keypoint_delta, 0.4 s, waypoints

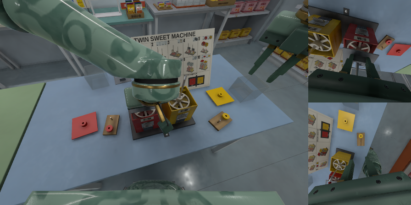R 289 195 238, 0 100 0, 71 0 -71, 34. L -33 311 222, -17 90 40, -96 -7 -26, 35. Base. Head 0 54. Camera 498, 0 81 59, 100 0 0

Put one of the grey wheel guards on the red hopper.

R500500500 L500522499509501503491499498 B500500500
